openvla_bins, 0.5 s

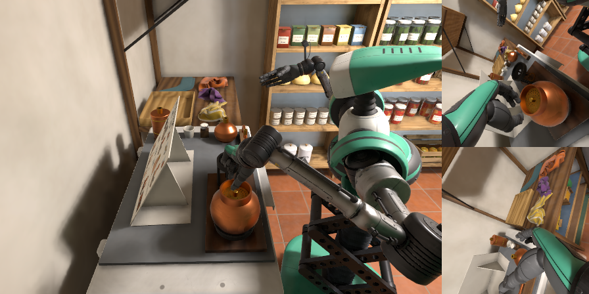R 219 -314 1244, -80 42 -42, -50 -9 86, 96, tips 15 -12 123, 21 106 124, 4 106 125, -13 107 122, -28 104 102. L 36 89 730, -33 76 56, -6 58 -81, 21, tips 15 -29 124, 24 -65 125, 6 -65 125, -10 -40 62, -21 -39 56. Base. Camera 1564, 0 -83 -55

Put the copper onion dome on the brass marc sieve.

128 128 128 128 128 128 255 128 128 128 128 128 128 128 128 128 128 128 128 128 128 128 125 130 117 126 137 155 57 128 128 128 128 128 128 129 128 128 128 128 130 128 128 130 128 128 128
